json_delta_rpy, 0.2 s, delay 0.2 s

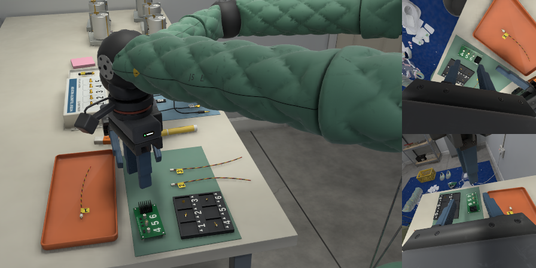R 851 -106 110, 3 88 -47, 100 -3 1, 62. L 865 -30 128, -1 0 -100, 23 -97 0, 40. Camera 959 600 571, -27 -82 -50, -95 32 0

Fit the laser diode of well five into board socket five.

{"done": true}
